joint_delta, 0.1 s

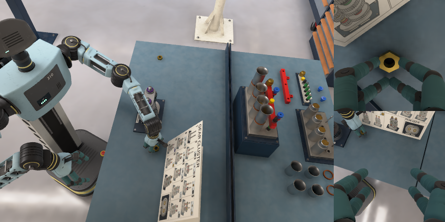R joints 73 61 -45 111 90 -91 96, 502 -219 1164, 37 34 -86, 66 -75 -1, 70, tips 19 -43 130, 19 43 131, -19 43 131, -19 -42 131. L joints 75 11 -85 43 78 -81 113, 606 125 875, 0 0 -100, -16 -99 0, 26, tips 19 21 130, 19 -22 131, -19 -6 125, -19 7 125. Torso joints 733. Base. Camera 930 -373 2113, -25 49 -83, 87 50 3

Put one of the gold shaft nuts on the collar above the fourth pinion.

R500500500500500500500501t500499500i500501500m500500500r500499500 L502501501502501497501485t500486496i500521492m500503499r500497499 B500500500
